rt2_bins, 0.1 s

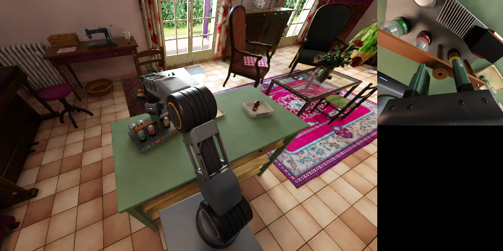R 572 80 165, 0 0 -100, 86 -51 0, 46. Base. Camera 14 135 652, 63 -27 -72, -39 -92 0

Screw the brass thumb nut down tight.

0 127 128 136 129 125 128 131 128 128 128
